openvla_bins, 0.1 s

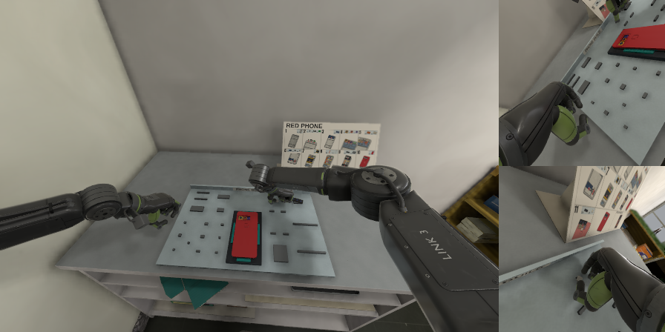R 119 148 695, -1 79 61, 87 -29 39, 6, tips 17 32 106, 18 62 108, 6 44 75, -10 40 66, -21 39 60. L -269 184 560, 0 79 61, -49 53 -69, 5, tips 17 -32 107, 18 -61 108, 6 -43 75, -10 -40 67, -21 -39 60. Base. Camera 559, 0 -79 -61

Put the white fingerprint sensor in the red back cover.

128 129 128 128 128 128 17 128 128 128 128 128 128 128 128 128 128 128 128 128 128 128 128 128 128 128 128 128 14 128 128 128 128 128 128 128 128 128 128 128 128 128 128 128 128 128 128
